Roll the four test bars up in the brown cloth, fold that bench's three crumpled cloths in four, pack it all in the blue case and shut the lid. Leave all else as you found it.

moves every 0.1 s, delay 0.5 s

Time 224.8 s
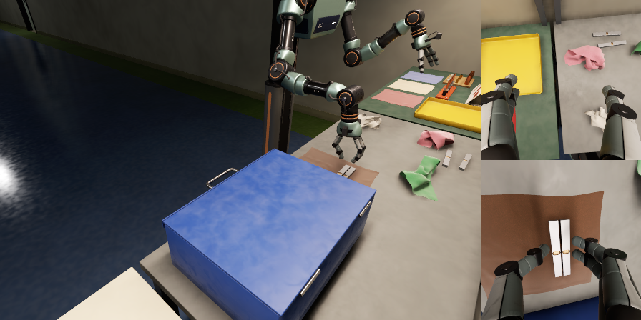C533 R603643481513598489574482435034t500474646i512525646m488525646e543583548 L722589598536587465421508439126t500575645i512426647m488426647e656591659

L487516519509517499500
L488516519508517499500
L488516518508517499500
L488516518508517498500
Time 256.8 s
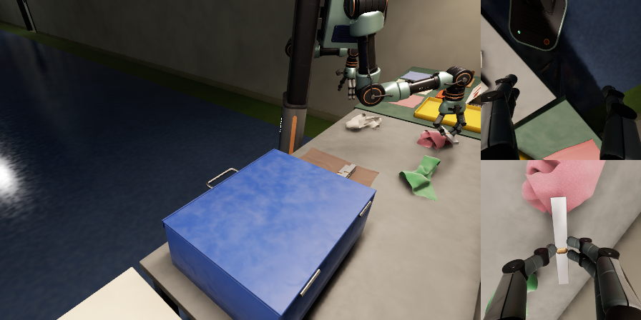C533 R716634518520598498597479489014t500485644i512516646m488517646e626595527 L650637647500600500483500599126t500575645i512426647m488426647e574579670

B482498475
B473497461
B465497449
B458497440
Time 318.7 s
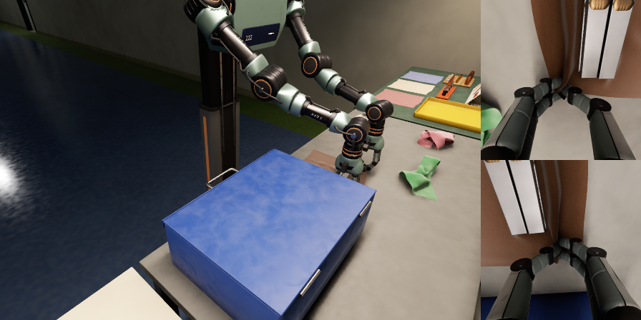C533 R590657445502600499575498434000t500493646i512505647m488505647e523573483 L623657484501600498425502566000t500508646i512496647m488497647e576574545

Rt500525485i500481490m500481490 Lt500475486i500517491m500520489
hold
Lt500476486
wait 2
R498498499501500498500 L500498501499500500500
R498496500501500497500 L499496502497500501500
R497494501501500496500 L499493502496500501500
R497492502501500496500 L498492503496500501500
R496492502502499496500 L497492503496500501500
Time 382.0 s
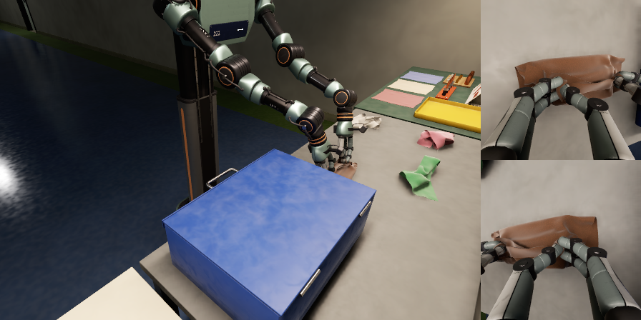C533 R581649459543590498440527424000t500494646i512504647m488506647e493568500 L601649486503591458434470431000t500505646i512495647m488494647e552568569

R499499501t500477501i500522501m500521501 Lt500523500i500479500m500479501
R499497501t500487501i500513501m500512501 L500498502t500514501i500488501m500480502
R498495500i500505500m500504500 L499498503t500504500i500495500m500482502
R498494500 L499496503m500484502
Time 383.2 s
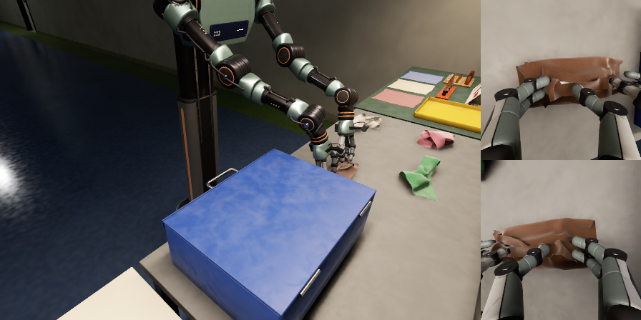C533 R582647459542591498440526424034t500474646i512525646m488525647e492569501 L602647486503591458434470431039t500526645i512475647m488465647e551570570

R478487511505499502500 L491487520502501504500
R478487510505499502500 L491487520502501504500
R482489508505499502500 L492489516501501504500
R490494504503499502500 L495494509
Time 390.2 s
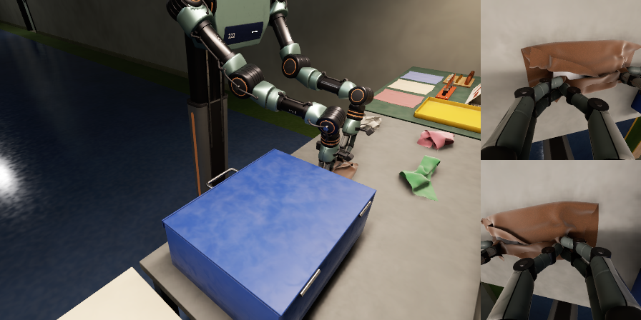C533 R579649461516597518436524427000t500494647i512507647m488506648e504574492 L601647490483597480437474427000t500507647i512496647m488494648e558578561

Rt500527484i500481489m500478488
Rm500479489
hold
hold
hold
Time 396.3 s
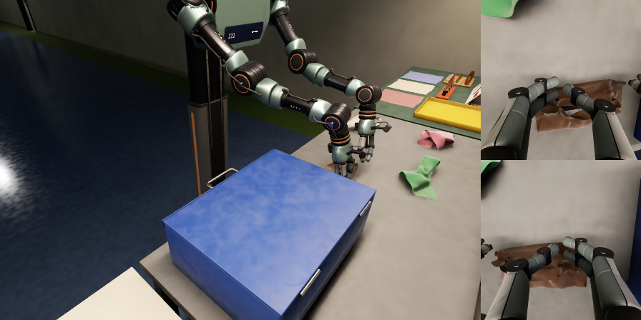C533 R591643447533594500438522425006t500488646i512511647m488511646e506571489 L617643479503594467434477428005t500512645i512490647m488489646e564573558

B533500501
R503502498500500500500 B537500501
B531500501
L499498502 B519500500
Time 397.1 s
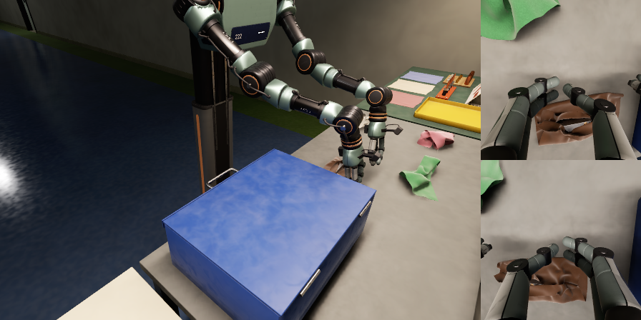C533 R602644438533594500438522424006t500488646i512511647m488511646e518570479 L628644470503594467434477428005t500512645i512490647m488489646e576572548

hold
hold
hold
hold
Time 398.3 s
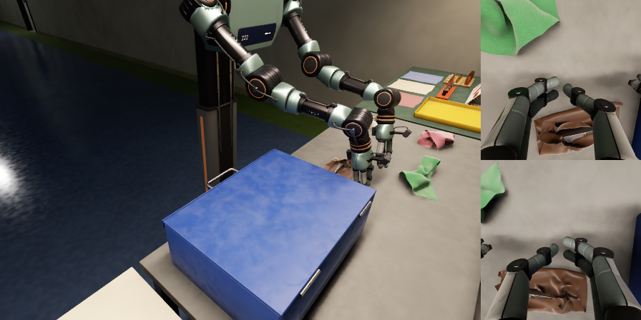C533 R604643437533594500438522424006t500488646i512511647m488511646e518571478 L630643469503594467434477428005t500512645i512490647m488489646e577573547

R491499504497485500500 L496498507501515496500
R492499504497485500500 L496498506501515496500
R492499504497485500500 L496499507500515497500
R491498504497485500500 L495499507500516497500
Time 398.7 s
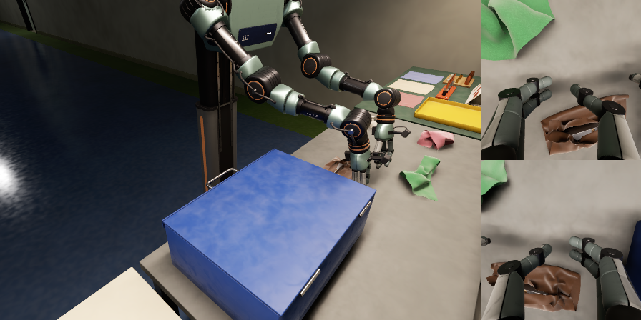C533 R601643438533594502452519414039t500471646i512527647m488527647e515574480 L629643470501594467422480441038t500529645i512473647m488473646e575575549

R491497504496485500500 L495498507500516496500
R490498505496484500500 L496497507500516496500
R491499505497485500500 L496498507501515496500
R492499504497485499500 L496499506501515496500
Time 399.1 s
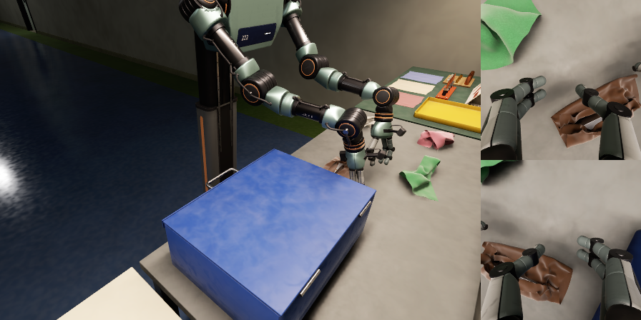C533 R598643439533594505473515405050t500466646i512533647m488533646e513577481 L628643473499595468410486459045t500532645i512469647m488469646e574577551

R492499504497484499500 L495500506500515496500
R492500505497485499500 L495500506500515497500
R494500505497485499500 L495501506499516497500
R494502505497485498500 L495501505499515497500
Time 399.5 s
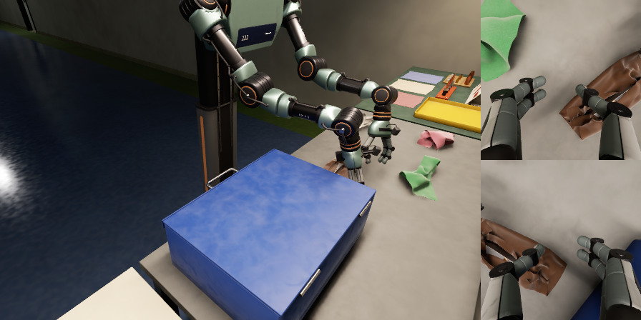C533 R594642441531595508495510401050t500466646i512533647m488533646e511579482 L626642476497595468402490481046t500532645i512469647m488469646e573578552

R493502505497485498500 L495502505499515497500
R493502505497484498500 L495502504499515497500
R494502505497484498500 L495502505499515497500
R494502505497485498500 L495502505499515497500
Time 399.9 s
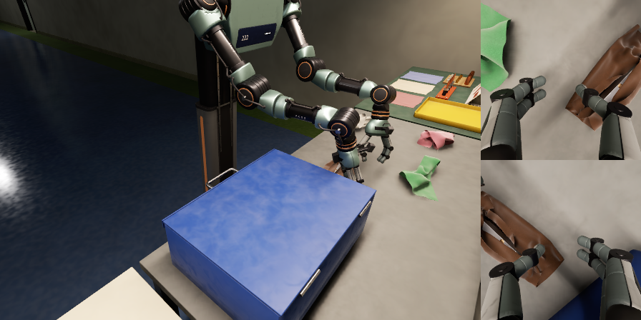C533 R592643442531595510517505402050t500466646i512533647m488533646e509581483 L625643478495595470400496504046t500532645i512469647m488469646e572580554

R493502505497485498500 L494502505499516496500
R493502505497485498500 L494502505499516496500
R493502505497484499500 L494501505499516497500
R494502505497484499500 L495501505499515497500
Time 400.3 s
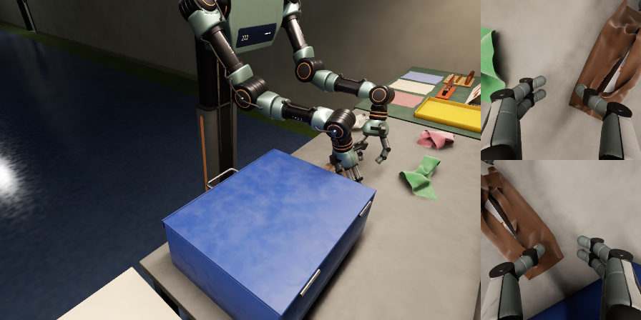C533 R589644444531594513539500408050t500466646i512533647m488533646e507582484 L623644480492595470403500525046t500532645i512469647m488469646e572581555

R494502505497486498500 L495502504499514497500
R495504504497489499500 L496505504500512497500
R496507503497492501500 L497507503502508497500
R499509502496496502500 L498510501503504496500
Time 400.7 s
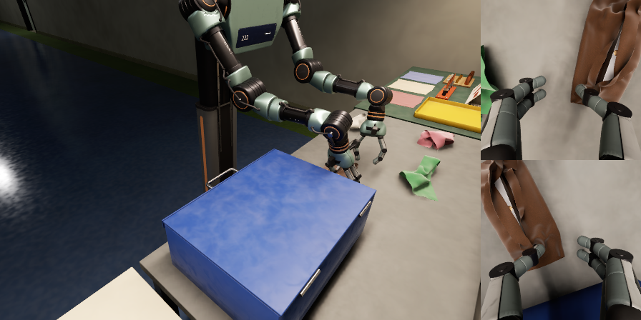C533 R587645446530594516558495419050t500466646i512533647m488533646e505583485 L621645481490595470412506547046t500532645i512469647m488469646e571582556

R499511501496499503500 L498511500503501496500
R499511501496500503500 L498511500503500497500
R500510501497500502500 L498510501503499497500
R500508502497501502500 L499507500503499497500
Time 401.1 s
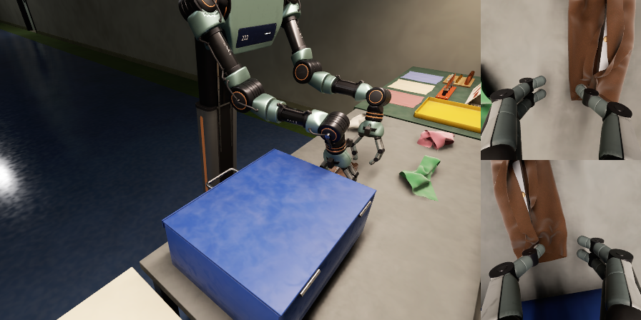C533 R585647448528594517573491432050t500466646i512533647m488533646e505584486 L619647483489595472423510563046t500532645i512469647m488469646e570582556

R499506501498501502500 L499506501
R499504501498500502500 L500503500502500498500
R499503500498500501500 L500503501
R500503501498500501500 L499503500501500498500
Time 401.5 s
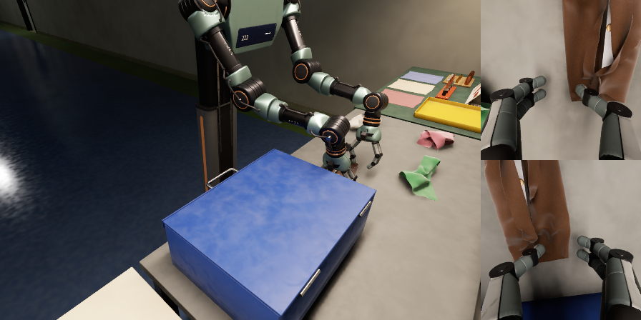C533 R585652448524596513574490434050t500466646i512533647m488533646e506583487 L619652483493597477425510565046t500532645i512469647m488469646e569581554

R499503501498500501500 L499503501502500498500
R499501501499500501500 L498502501
hold
R499500501t500499500
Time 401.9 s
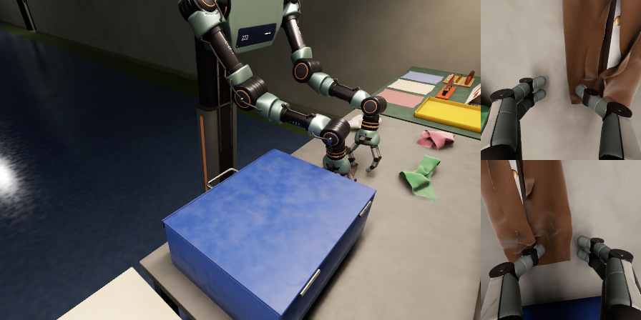C533 R585655448522597510574490434050t500466646i512533647m488533646e507583487 L619655483496598480424510565046t500532645i512469647m488469646e569581553

hold
Lt500501501
hold
hold
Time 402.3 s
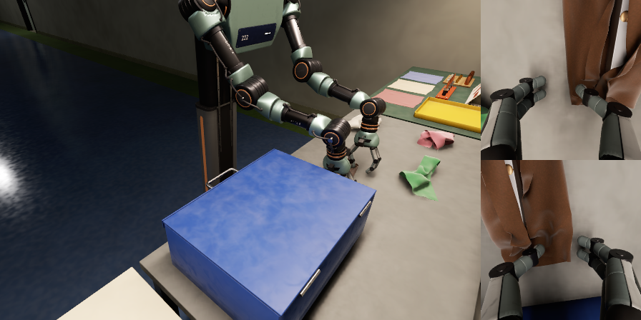C533 R585656448520598508574490434049t500467646i512533647m488533646e508582487 L619656483498598482425510565045t500531645i512469647m488469646e569580552

Rt500498500 Lt500502500
hold
R500500500499500500500 L500500500
R501500499
R502499498498500499500 L501499499499500499500
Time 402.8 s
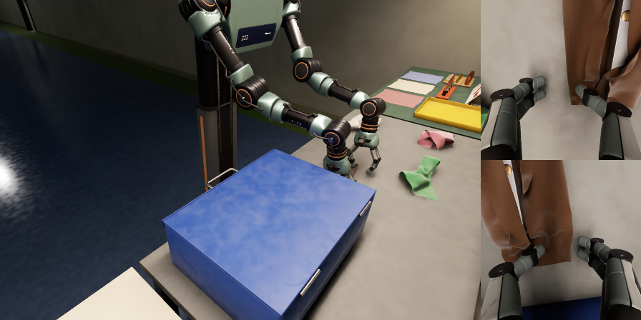C533 R585656448520598508574490434049t500467645i512533647m488533646e508582487 L619656483497598482425510565045t500531646i512469647m488469646e569580552

R503499497 L501499498
R503500498 L502500498500500499500
R503500497498501499500 L502500498500500499500t500500501
R503500497t500501500
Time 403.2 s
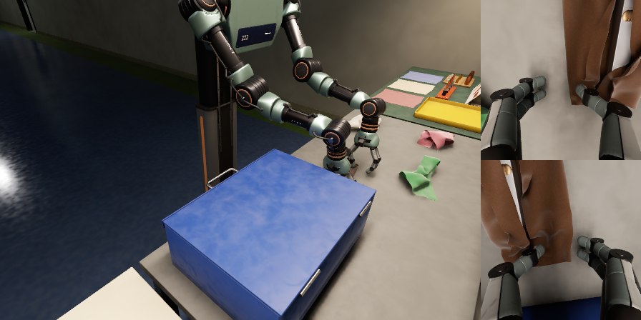C533 R585656448520598508575490434050t500466645i512533647m488533646e509582487 L619656483497598482425510565046t500532645i512469647m488469646e570580552

R503500498t500502500 L501500499500500498500
R504500498498500499500 L502500498t500499500
R504500497t500503500 L502500498
R503500497498500499500 L502500499499500499500t500498500
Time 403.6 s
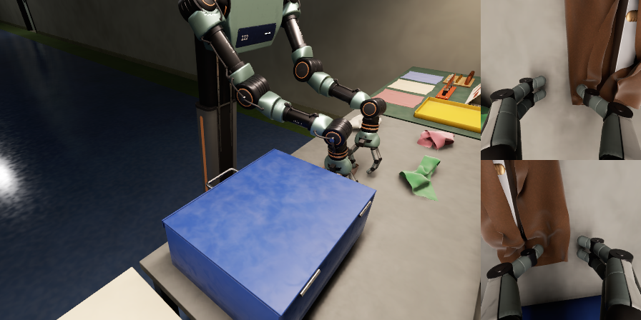C533 R586656447520598506574489434052t500464645i512533647m488533646e509581487 L620656482498598482425511565047t500533645i512469647m488469646e570579551

R503500497t500503500 L502500499
R502500498498500500500 L502500499
R503500497t500502501 L502500498500499498500
R503499497498500499500 L502500498t500498499
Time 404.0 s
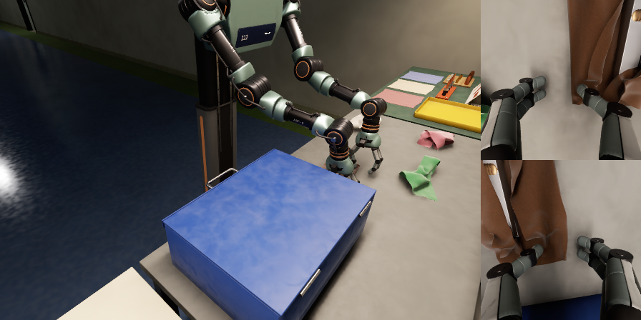C533 R587656446521598504574487434052t500464645i512533647m488533646e510580486 L621656481500598482425512565047t500534646i512469647m488469646e571578550

R503499497 L502500498
R503500498498500499500 L502500498499500499500
R503500498 L502500499499500498500
R502500498498501499500 L501499499
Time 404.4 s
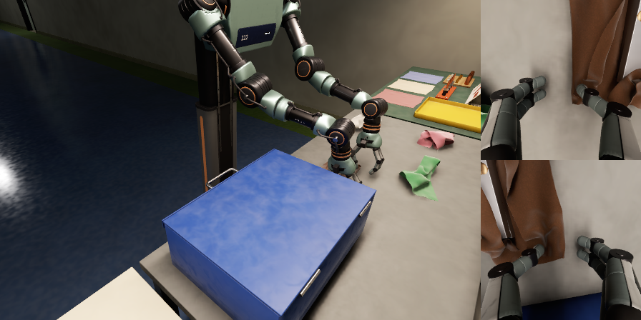C533 R589656445521598502574486434050t500466645i512533647m488533646e512579485 L621656481500598481425513565047t500533646i512469647m488469646e571578550

R502500497t500501499 L501499499
R503500497498500499500 L502499498500500499500
R503500497 L502500499
R503500497498500499500 L502499498500500499500t500500501
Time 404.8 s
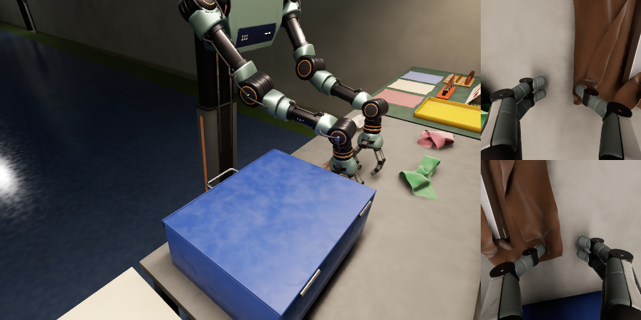C533 R590655443522598500574484435050t500466646i512533647m488533646e512578485 L622656479502598481425514564045t500531645i512469647m488469646e572577549

R503500497
R503499498498500500500 L501499499499500498500
R502499497 L501500499
R502499498498500499500 L501500499500500499500
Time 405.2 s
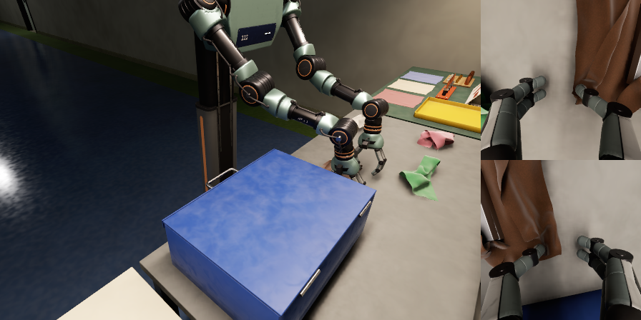C533 R591655442522597498573482435050t500466645i512533647m488533646e513578484 L623656479504598481425515564045t500531645i512469647m488469646e572576549

R502499497 L502500499500500499500
R503499498498501499500 L502500499
R503499497t500500501 L502500499
R503499498499500500500 L502500499500500498500
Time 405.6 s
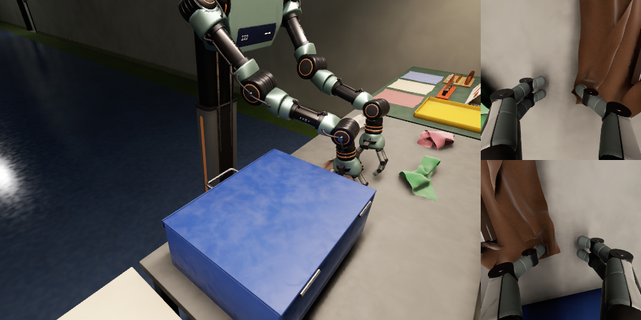C533 R593655441522597496573481435050t500466645i512533647m488533646e515576484 L624655478505598481425516564046t500532646i512469647m488469646e572576548

R502500498499500500500 L502500499
R502500498498500499500 L502500499t500500499
R503500498498500499500 L503500498499500499500
R503500497498500499500
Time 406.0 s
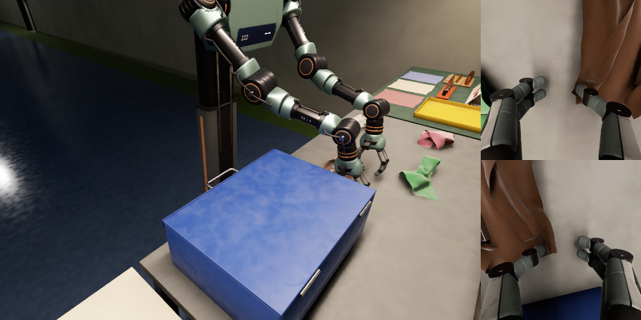C533 R594655440523597494573479435049t500467645i512533647m488533646e515575483 L625655477506598481425517564046t500532646i512469647m488469646e573575547

R503500497 L501500499500500499500
Rt500501499 L501500499t500499500
L500499500500500499500
hold
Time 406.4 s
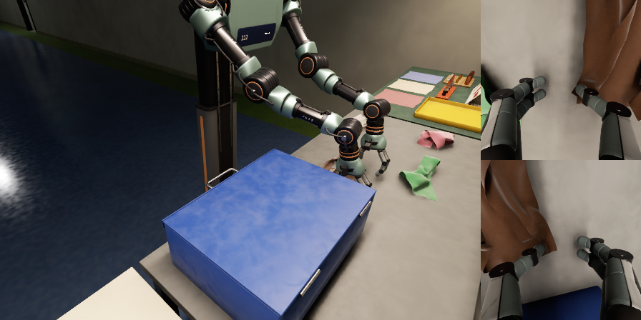C533 R595655439523597493573478435050t500466646i512533647m488533646e517574482 L626655477507598481425518564046t500532645i512469647m488469646e574574547

R499500501499500500500
Lt500499501
hold
hold
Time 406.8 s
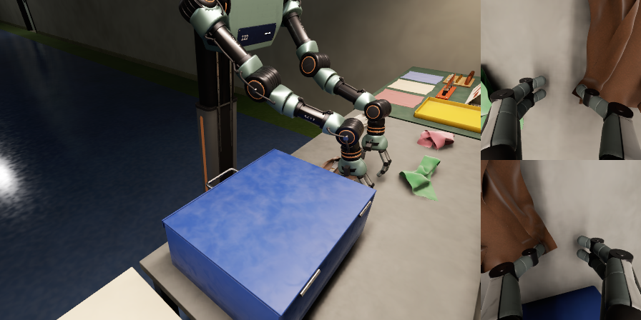C533 R596655438524597492573477435050t500466646i512533647m488533646e517573481 L627655476508598481426518564046t500532645i512469647m488469646e575573546

Rt500499501
hold
hold
Lt500501500
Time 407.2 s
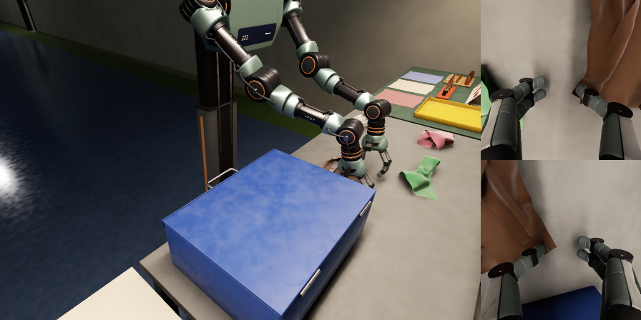C533 R597655438523597491573476435049t500467645i512533647m488533646e517573482 L627655476508598481426519564045t500532646i512469647m488469646e574573546

hold
R498500501t500498500 L499500501
R496500503 L497500503 B503500500
R494500505 L494500505 B507500500
R492500507 L492500507 B510500500
R491500507 L491500507 B511500501
R491500508 L490500507 B511500501
R492500507 L492500506 B510500500
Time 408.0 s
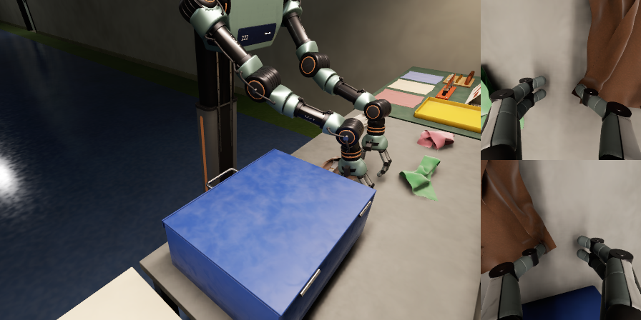C533 R596655438523597491573476435050t500466645i512533647m488533646e517574482 L627655476508598481426519564046t500532646i512469647m488469646e574574546

R494500505 L495500505 B507500500
Rt500500501 L497500502
L498500501
hold
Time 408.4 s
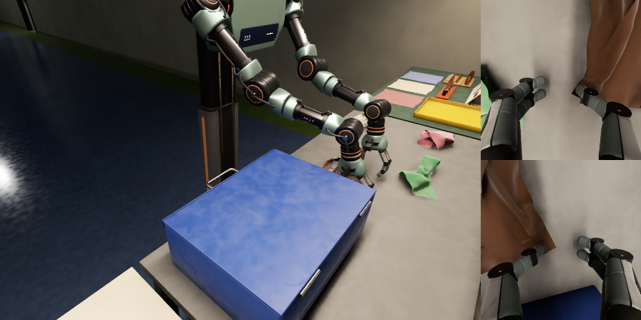C533 R596655438523597491573476435051t500465645i512533647m488533646e517579484 L627655476508598481425519564046t500532646i512469647m488469646e572579547

hold
Lt500501500
hold
hold
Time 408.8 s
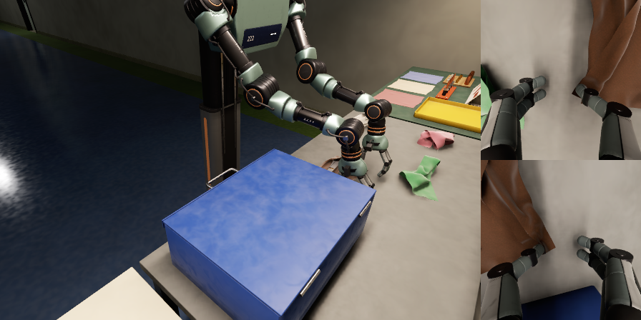C533 R597655438523597491573477435051t500465646i512533647m488533646e517580484 L627655476508598481425518564046t500532646i512469647m488469646e572580546

R499499500
R499498500500500500500 L500499500t500496500i500505500m500505500
R500496500502500501500t500500499 Lt500495500
R500494500503500501500 L501500499i500505500
R500493500503500501500 L502500498t500497500
R499494501502500501500 L502500498t500490497i500508498m500507498
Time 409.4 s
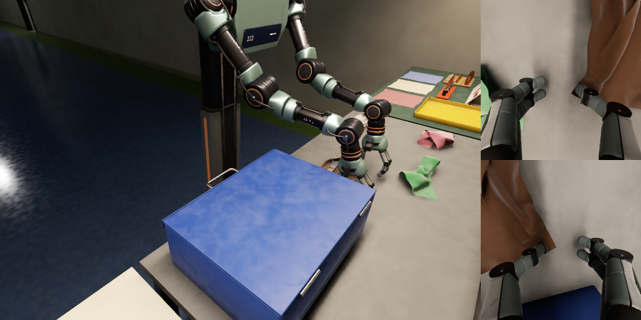C533 R596655438523597491573477436050t500466646i512533647m488533646e517580484 L627655476508598481425519564045t500532645i512469647m488469646e572580546

R499496502502500501500 L502500498t500485495i500512497m500512497
L502499499499500500500t500501500i500499500m500500501
R499499502501500501500 L502498499t500507502
R498500503 L502499499t500509503i500493502m500494502
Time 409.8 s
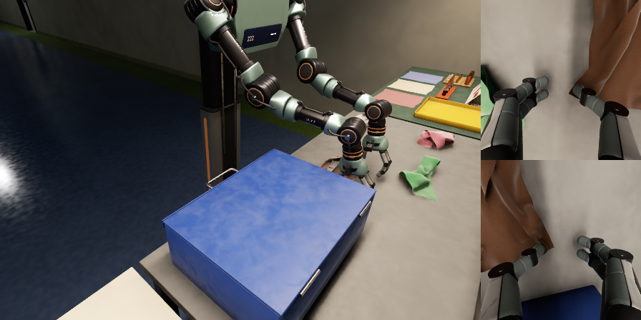C533 R596653438522597494573480435050t500466645i512533647m488533646e517579483 L627656475508598481425518564036t500527645i512474647m488474646e573579546

R498499503501499500500 L502499499
R498500503502499500500 L502499499
R499500502 L502500498499500500500t500501501
R499500502 L502500498
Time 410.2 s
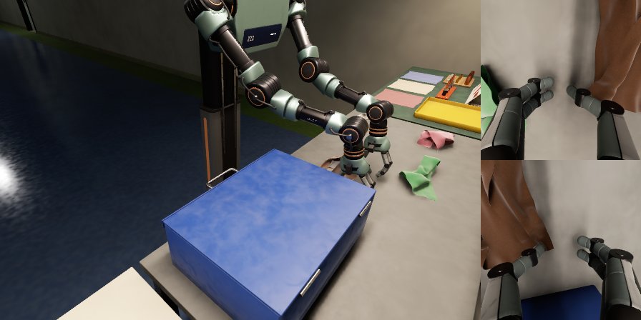C533 R596653438520598497573482434050t500466645i512533647m488533646e518578482 L628656474508598481425519564027t500522644i512478646m488478646e574578545

R499499503501500500500 L502500499
R498499503 L502501499
R498499502501500501500 L502501499
R498500502502500501500 L502501499499500500500
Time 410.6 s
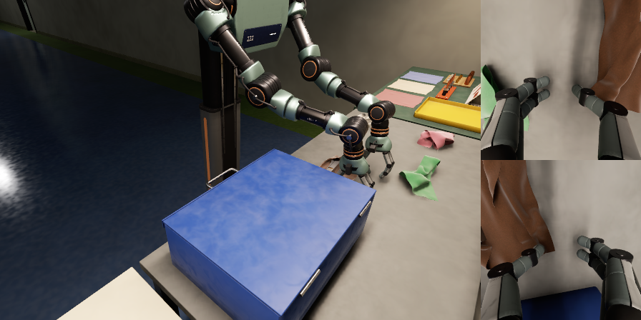C533 R596653439520598499574484435050t500466645i512533647m488533646e518578482 L630656473508598480425519564034t500526645i512475647m488475647e576576544

R499500502 L502501499
R499499502501500500500 L502501499
R499499502501500500500 L502501499
R499499502 L502501499
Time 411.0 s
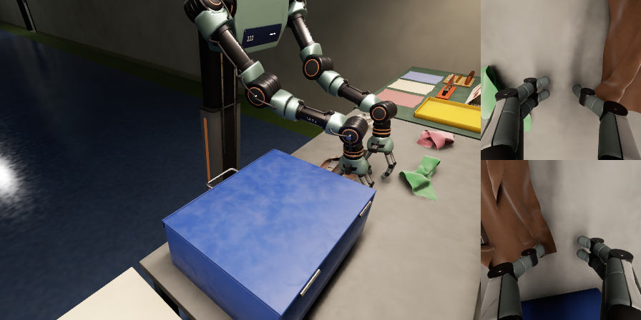C533 R596653440520598500574485434050t500466645i512533647m488533646e518578482 L631656472508598480425519564034t500527646i512475647m488475647e578575543

R499500502501500501500 L502502499499500500500
R499500503 L502502499
R499499503501500500500 L502502499
R498499503502500500500 L502502499t500499500
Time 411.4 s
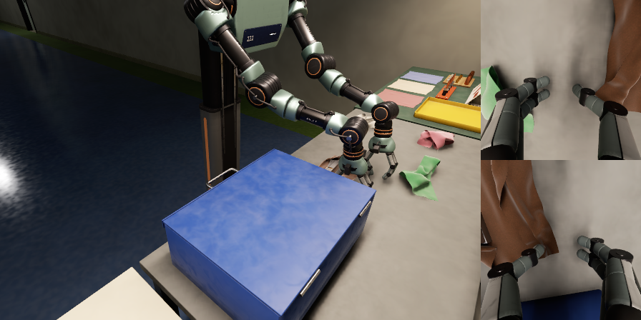C533 R595653441519598502574487434050t500466645i512533647m488533646e518578481 L632656471507598480425519564034t500527646i512475647m488475647e580573542

L502502499499500500500
R499500501 L502502499
hold
Lt500500501
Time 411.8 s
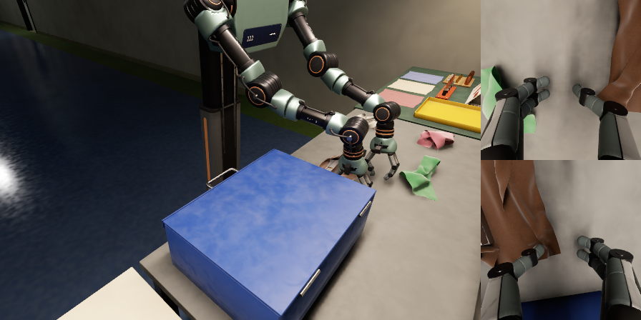C533 R595653442518598503574488434050t500466645i512533647m488533646e518578481 L633656470507598479425519564034t500527646i512475647m488475647e582570541

hold
hold
R498491502503499502500 L495492505500501502500
R496483502506499503500 L492482509501501503500
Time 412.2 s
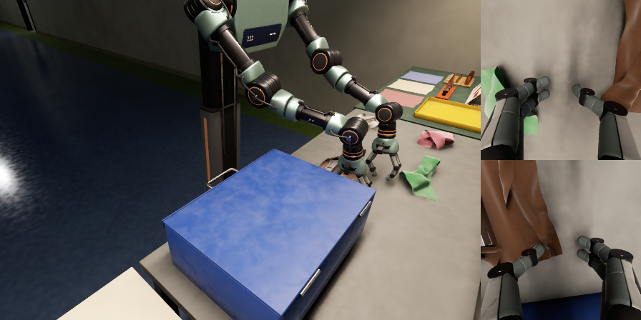C533 R595653442518598504574489434050t500466645i512533647m488533646e518578481 L634656469507598479425519563034t500526645i512475647m488475647e584568540

R494478503507499503500 L488476512501501505500
R488479507507499503500 L482475517502501508500
R484480509507499504500 L477476522504501511500t500500499
R482482510508500504500 L476479524505501513500
R483483509508500504500 L477480523505501515500
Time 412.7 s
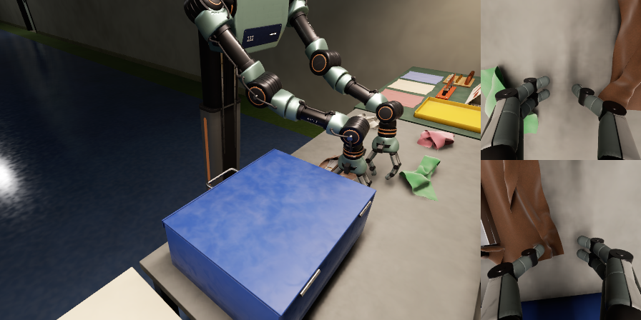C533 R594650443516598509575494434050t500466645i512533647m488533646e519577480 L633653471504598479425516564034t500526646i512475647m488475647e581572542

R483484509508499504500 L478481523505501515500
R486485508507499503500 L481483521504502513500
R491491505 L488490513
hold
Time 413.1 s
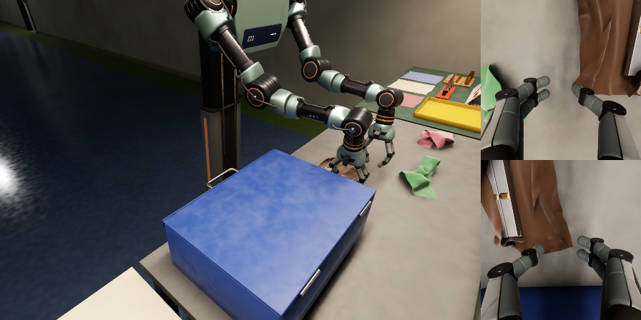C533 R589642446511598519576504435050t500466645i512533647m488533646e517579480 L624643479490598484425503566034t500526645i512475647m488475647e576579547

L498499501501500501500
R500499501
hold
hold
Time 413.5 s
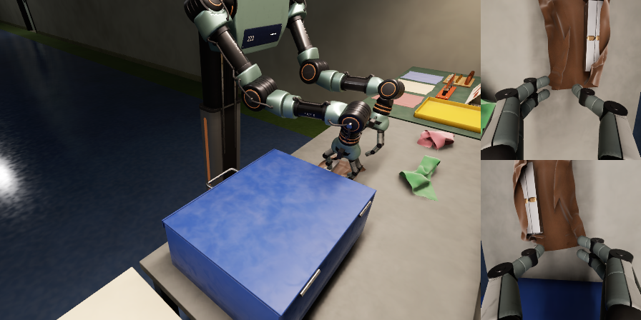C533 R583637449507596528576513436050t500466645i512533647m488533646e514581480 L616637487474596489427488567034t500526645i512475647m488475647e576581551

hold
hold
hold
hold
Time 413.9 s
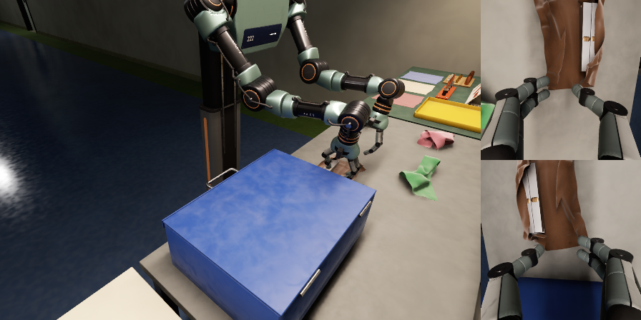C533 R583637449507596528576513436050t500466645i512533647m488533646e514580480 L616637487473596490427486567034t500526645i512475647m488475647e576581550

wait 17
B500500505
B499500517
B498500532
B497501545
L500499502 B497501556
B497501565
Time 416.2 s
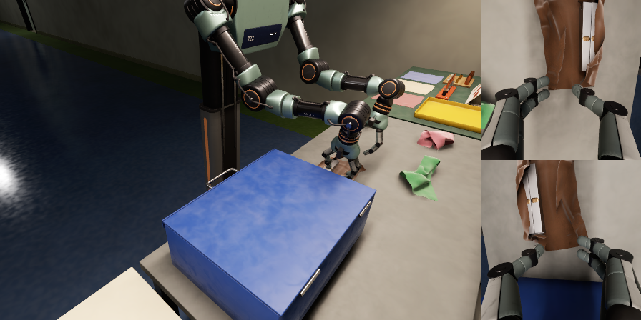C533 R584637449507596528576513436050t500466645i512533647m488533646e515580480 L616637487473596490426486566034t500526645i512475647m488475647e576581551

R499499501 B496501573
B495501576
B495501577
B496501574
